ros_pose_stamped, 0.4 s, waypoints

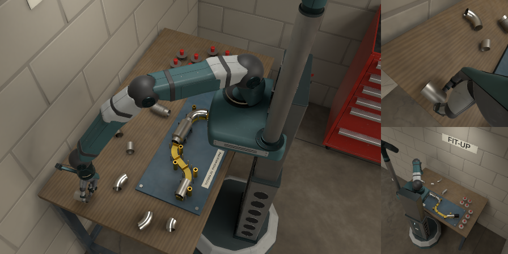R 567 374 906, 6 60 -80, -8 -80 -60, 18, tips 15 23 124, 15 68 125, 7 44 67. Base. Camera 14 849 2162, 16 -58 -80, -96 -27 0
pose: {position: {x: 0.5672, y: 0.3742, z: 0.9061}, orientation: {x: -0.947, y: 0.048, z: -0.015, w: 0.316}}
gripper: {position: 0.0180}
thumb: {thumb_x: 0.0150, thumb_y: 0.0231, thumb_z: 0.1241}
index: {index_x: 0.0146, index_y: 0.0681, index_z: 0.1249}
middle: {middle_x: 0.0066, middle_y: 0.0440, middle_z: 0.0665}
base: {forward: 0.0000, left: 0.0000, turn_left: 0.000}

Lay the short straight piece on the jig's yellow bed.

pose: {position: {x: 0.5387, y: 0.3473, z: 0.9679}, orientation: {x: -0.946, y: -0.069, z: 0.023, w: 0.316}}
gripper: {position: 0.0030}
thumb: {thumb_x: 0.0171, thumb_y: 0.0491, thumb_z: 0.1163}
index: {index_x: 0.0185, index_y: 0.0437, index_z: 0.1168}
middle: {middle_x: 0.0066, middle_y: 0.0440, middle_z: 0.0629}
